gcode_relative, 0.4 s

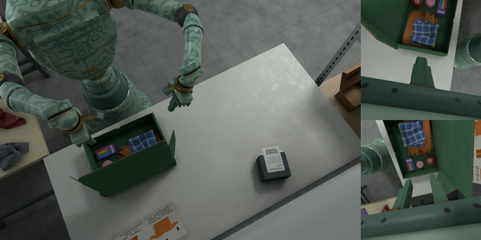R 585 -81 1252, 1 8 -100, 100 -5 1, 36. L 561 228 1110, 8 -50 -87, -99 5 -12, 0. Base. Camera 1040 81 2210, -35 13 -93, 46 89 -5

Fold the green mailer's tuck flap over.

M100 (base) 39.0 -0.1 0.1
